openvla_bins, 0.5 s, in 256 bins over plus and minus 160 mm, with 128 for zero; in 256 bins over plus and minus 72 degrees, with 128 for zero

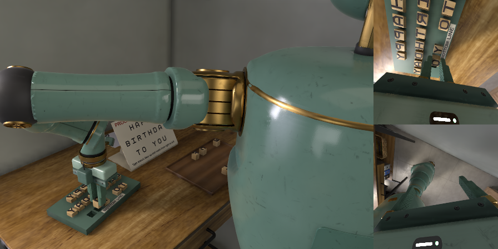R 608 -33 819, -3 89 46, 100 6 -6, 110. L -239 199 885, -4 89 45, 87 25 -42, 19. Base. Camera 643, 3 -89 -46

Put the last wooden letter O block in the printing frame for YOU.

128 128 128 128 128 128 255 128 138 133 128 128 128 0 128 128 128
